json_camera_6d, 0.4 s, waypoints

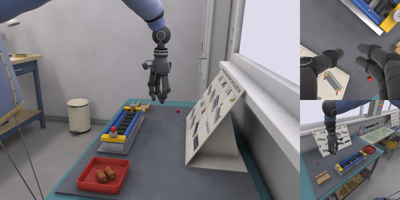R 41 -12 1043, -2 96 30, -44 -27 86, 24, tips 0 -24 177, 15 23 178, -15 23 178. Base. Camera 442, 1 -95 -30
{"arm": {"position": [0.041, -0.012, 1.043], "rotation": [-0.899, 0.111, -0.424, -0.438, -0.275, 0.856], "gripper": 0.024, "thumb": [0.000, -0.024, 0.177], "index": [0.015, 0.023, 0.178], "middle": [-0.015, 0.023, 0.178]}, "base": [0.000, 0.000, 0.000]}

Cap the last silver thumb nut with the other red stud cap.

{"arm": {"position": [0.122, -0.033, 1.160], "rotation": [-0.899, 0.122, -0.420, -0.437, -0.273, 0.857], "gripper": 0.024, "thumb": [0.000, -0.024, 0.177], "index": [0.015, 0.023, 0.178], "middle": [-0.015, 0.023, 0.178]}, "base": [0.000, 0.000, 0.000]}
